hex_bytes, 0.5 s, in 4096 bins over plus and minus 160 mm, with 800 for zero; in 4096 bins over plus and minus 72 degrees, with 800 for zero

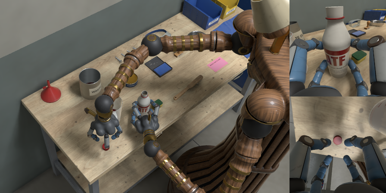R -89 1526 932, 0 100 1, 98 -1 18, 58, tips 0 -39 179, 39 0 179, 0 39 179, -39 0 179. L 103 1536 1138, -14 14 98, 72 -67 20, 83, tips 0 53 178, 51 -9 177, 6 -50 177, -51 7 178. Camera 1624, 6 78 62, 100 -7 0

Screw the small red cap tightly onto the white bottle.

7F6804AF9800800800BD78008127FD7ED8007FD8007ED7FD8138007FD800800800800800800A788008008007F480F8007F48008008007F1800
